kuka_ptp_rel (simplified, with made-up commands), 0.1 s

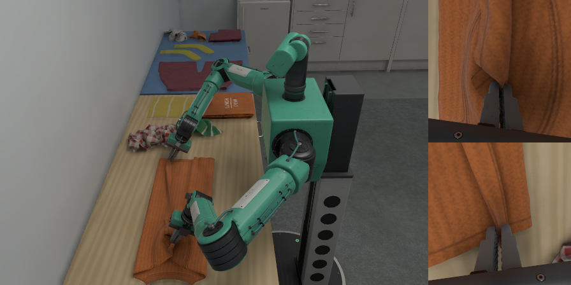R joints 81 56 -108 118 43 -62 168, 564 -262 808, 47 0 -88, 88 -1 47, 6. L joints 92 57 -125 131 -146 63 4, 490 255 817, 50 0 -87, -87 0 -50, 3. Torso joints 608. Base. Camera 290 1199 1896, 4 -82 -57, -100 -2 -3

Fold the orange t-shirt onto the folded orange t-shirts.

R: GRIP(7.3)
L: PTP_REL {A1 -0.04, A2 0.03, A3 0.05, A4 0.01, A5 -0.15, A6 -0.03, A7 0.07}
L: GRIP(1.6)
